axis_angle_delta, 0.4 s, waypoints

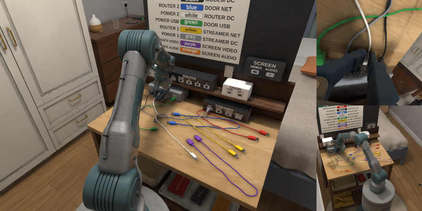R 693 191 29, 17 32 -93, 13 93 34, 10. Base. Camera -217 -268 645, 74 37 -56, 42 -91 -5

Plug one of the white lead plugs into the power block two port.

position: 0.6 -0.1 0.0; rotation: 0.02 -0.99 -0.16 0.6; gripper: 0.6
base: 0.0 0.0 0.0
